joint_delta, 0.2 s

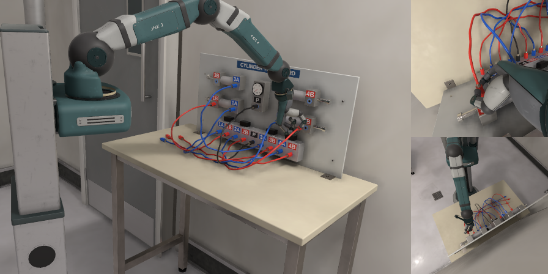R joints -3 61 67 28 -135, 785 4 1014, 74 -39 -56, -31 55 -78, 2, tips 19 34 106, 18 58 108, 6 45 63. Torso joints 795. Base. Camera -115 -1030 1396, 42 85 -31, 90 -43 5

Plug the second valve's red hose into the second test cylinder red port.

R500499503497501498t500509496i502489493m500500499 B500500500
